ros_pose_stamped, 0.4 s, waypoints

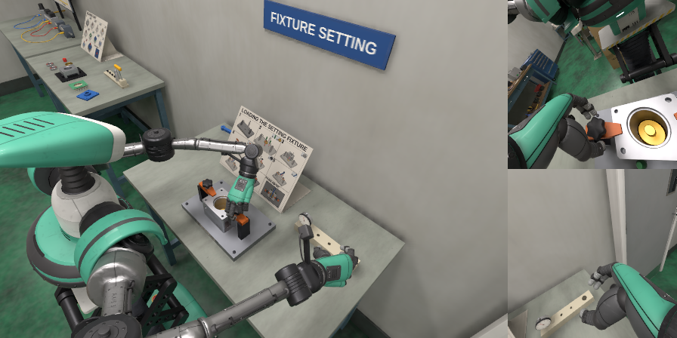R 436 -527 287, 59 49 -64, 64 -77 1, 44, tips 15 17 124, 24 76 125, 7 77 125, -10 40 66, -21 39 59. L 413 -169 152, 1 0 -100, 94 35 1, 50, tips 15 -14 124, 24 -79 126, 6 -79 125, -10 -40 66, -22 -40 58. Base. Camera 8 -691 963, 50 53 -68, 73 -68 0
right_pose: {position: {x: 0.4362, y: -0.5272, z: 0.2873}, orientation: {x: -0.851, y: -0.312, z: -0.399, w: 0.141}}
right_gripper: {position: 0.0445}
right_thumb: {thumb_x: 0.0150, thumb_y: 0.0170, thumb_z: 0.1244}
right_index: {index_x: 0.0235, index_y: 0.0763, index_z: 0.1249}
right_middle: {middle_x: 0.0065, middle_y: 0.0766, middle_z: 0.1252}
right_ring: {ring_x: -0.0098, ring_y: 0.0402, ring_z: 0.0657}
right_little: {little_x: -0.0215, little_y: 0.0392, little_z: 0.0594}
left_pose: {position: {x: 0.4129, y: -0.1689, z: 0.1521}, orientation: {x: 0.569, y: 0.822, z: 0.002, w: 0.003}}
left_gripper: {position: 0.0496}
left_thumb: {thumb_x: 0.0148, thumb_y: -0.0143, thumb_z: 0.1245}
left_index: {index_x: 0.0240, index_y: -0.0785, index_z: 0.1258}
left_middle: {middle_x: 0.0064, middle_y: -0.0792, middle_z: 0.1253}
left_ring: {ring_x: -0.0102, ring_y: -0.0401, ring_z: 0.0655}
left_little: {little_x: -0.0218, little_y: -0.0398, little_z: 0.0583}
base: {forward: 0.0000, left: 0.0000, turn_left: 0.000}

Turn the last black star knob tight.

right_pose: {position: {x: 0.4369, y: -0.5259, z: 0.2874}, orientation: {x: -0.851, y: -0.312, z: -0.398, w: 0.141}}
right_gripper: {position: 0.0446}
right_thumb: {thumb_x: 0.0150, thumb_y: 0.0178, thumb_z: 0.1244}
right_index: {index_x: 0.0235, index_y: 0.0765, index_z: 0.1259}
right_middle: {middle_x: 0.0065, middle_y: 0.0763, middle_z: 0.1253}
right_ring: {ring_x: -0.0098, ring_y: 0.0398, ring_z: 0.0655}
right_little: {little_x: -0.0211, little_y: 0.0392, little_z: 0.0594}
left_pose: {position: {x: 0.4140, y: -0.1667, z: 0.1531}, orientation: {x: 0.182, y: 0.983, z: 0.003, w: 0.003}}
left_gripper: {position: 0.0491}
left_thumb: {thumb_x: 0.0146, thumb_y: -0.0142, thumb_z: 0.1245}
left_index: {index_x: 0.0241, index_y: -0.0786, index_z: 0.1258}
left_middle: {middle_x: 0.0065, middle_y: -0.0793, middle_z: 0.1253}
left_ring: {ring_x: -0.0103, ring_y: -0.0398, ring_z: 0.0660}
left_little: {little_x: -0.0214, little_y: -0.0388, little_z: 0.0596}
